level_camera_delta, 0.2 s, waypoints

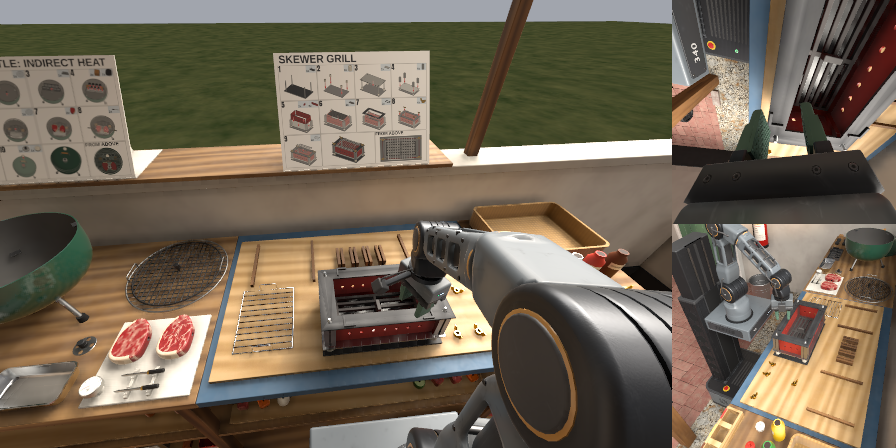R 179 517 354, -1 100 0, -47 -1 88, 40. Base. Camera 718, 0 63 77, 100 0 0

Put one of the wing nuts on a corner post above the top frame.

R544497506500465499497
